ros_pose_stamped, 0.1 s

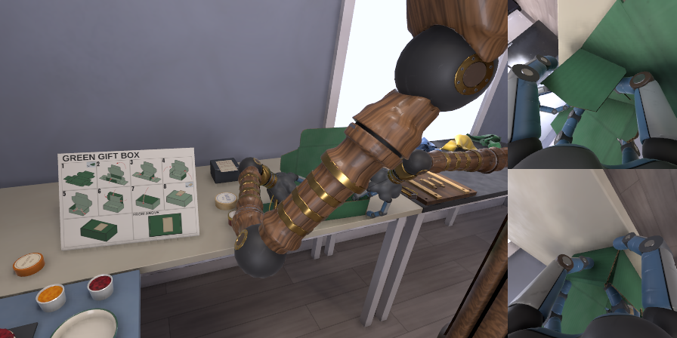R 510 -97 56, 59 6 -81, -11 99 0, 18, tips 0 -9 177, 64 0 179, -2 29 179, -78 -3 181. L 562 130 49, -5 -82 -57, 4 57 -82, 51, tips 0 41 178, 94 -1 181, 0 -30 179, -110 -1 180. Base. Camera -239 662 632, 84 -32 -44, -34 -94 4
right_pose: {position: {x: 0.5102, y: -0.0968, z: 0.0556}, orientation: {x: -0.051, y: 0.949, z: 0.017, w: 0.312}}
right_gripper: {position: 0.0183}
right_thumb: {thumb_x: 0.0000, thumb_y: -0.0092, thumb_z: 0.1766}
right_index: {index_x: 0.0645, index_y: 0.0000, index_z: 0.1789}
right_middle: {middle_x: -0.0017, middle_y: 0.0287, middle_z: 0.1791}
right_ring: {ring_x: -0.0781, ring_y: -0.0033, ring_z: 0.1807}
left_pose: {position: {x: 0.5623, y: 0.1301, z: 0.0495}, orientation: {x: -0.030, y: -0.886, z: 0.462, w: 0.014}}
left_gripper: {position: 0.0514}
left_thumb: {thumb_x: 0.0000, thumb_y: 0.0412, thumb_z: 0.1779}
left_index: {index_x: 0.0936, index_y: -0.0015, index_z: 0.1808}
left_middle: {middle_x: -0.0002, middle_y: -0.0298, middle_z: 0.1790}
left_ring: {ring_x: -0.1104, ring_y: -0.0015, ring_z: 0.1804}
base: {forward: 0.0000, left: 0.0000, turn_left: 0.000}

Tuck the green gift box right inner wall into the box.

right_pose: {position: {x: 0.5101, y: -0.0968, z: 0.0551}, orientation: {x: -0.051, y: 0.949, z: 0.017, w: 0.311}}
right_gripper: {position: 0.0000}
right_thumb: {thumb_x: 0.0000, thumb_y: 0.0048, thumb_z: 0.1696}
right_index: {index_x: 0.0644, index_y: 0.0002, index_z: 0.1788}
right_middle: {middle_x: 0.0013, middle_y: 0.0187, middle_z: 0.1781}
right_ring: {ring_x: -0.0778, ring_y: -0.0036, ring_z: 0.1809}
left_pose: {position: {x: 0.5616, y: 0.1298, z: 0.0462}, orientation: {x: -0.030, y: -0.886, z: 0.463, w: 0.016}}
left_gripper: {position: 0.0655}
left_thumb: {thumb_x: 0.0000, thumb_y: 0.0562, thumb_z: 0.1809}
left_index: {index_x: 0.0886, index_y: -0.0015, index_z: 0.1828}
left_middle: {middle_x: -0.0002, middle_y: -0.0297, middle_z: 0.1790}
left_ring: {ring_x: -0.1114, ring_y: -0.0035, ring_z: 0.1794}
base: {forward: 0.0000, left: 0.0001, turn_left: 0.000}
